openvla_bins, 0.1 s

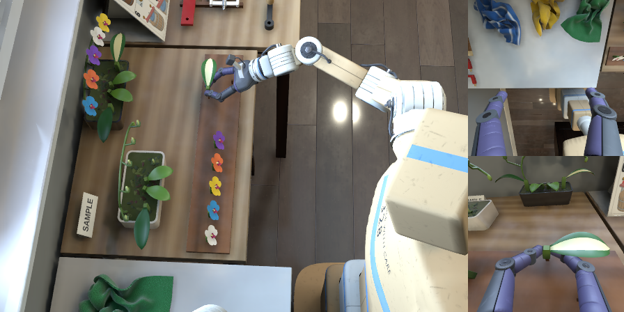R -67 -182 1871, -82 26 51, 6 -85 52, 8, tips 0 -12 145, 0 13 146. L -63 419 1217, 5 43 90, 3 -90 43, 126, tips 0 75 146, 0 -74 147. Base. Camera 1664, -5 -43 -90

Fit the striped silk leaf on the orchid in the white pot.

128 127 126 128 128 128 0 128 128 128 128 128 128 128 128 128 128 128 128 255 128 128 128 128 128 128 128 128 128
